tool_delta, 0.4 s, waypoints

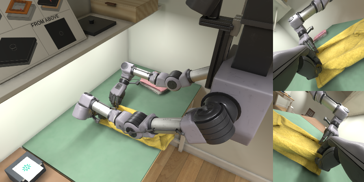R -109 900 1019, -14 96 -23, -51 -27 -82, 0, tips 17 45 120, 22 60 125, 5 59 125, -11 54 122, -30 55 109. L -175 899 911, 14 96 23, -50 27 -83, 0, tips 15 -46 121, 21 -59 126, 5 -56 124, -11 -51 122, -29 -53 109. Base. Camera 938, 0 61 79, 100 -1 0

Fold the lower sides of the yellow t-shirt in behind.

R500502502500500500500t501517492i499485494m500492497r500500500l500500500 L500498503501500501500t503481491i498519493m500506497r500500500l500501500 B500500500
